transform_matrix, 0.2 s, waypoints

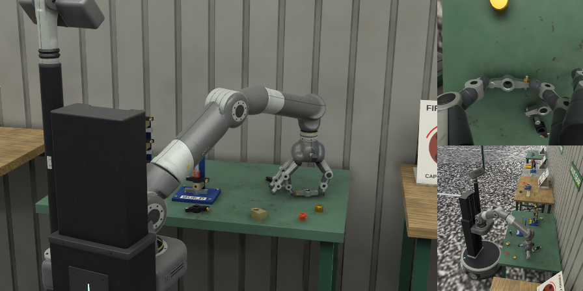R 724 -249 30, 0 0 -100, -45 89 0, 74, tips 0 -52 176, 30 113 166, 0 46 178, -30 113 166. Base. Camera -1255 -839 757, 87 41 -27, 42 -91 1
matrix: -0.893 -0.450 0.000 0.724 -0.450 0.893 -0.001 -0.249 0.000 -0.001 -1.000 0.030; gripper: 0.074; thumb: 0.000 -0.052 0.176; index: 0.030 0.113 0.166; middle: 0.000 0.046 0.178; ring: -0.030 0.113 0.166
base: 0.000 0.000 0.000

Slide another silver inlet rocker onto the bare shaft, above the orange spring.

matrix: -0.897 -0.442 0.000 0.717 -0.442 0.897 -0.001 -0.232 0.000 -0.001 -1.000 0.066; gripper: 0.060; thumb: 0.000 -0.043 0.175; index: 0.030 0.105 0.171; middle: 0.000 0.033 0.176; ring: -0.030 0.105 0.171
base: 0.000 0.000 0.001
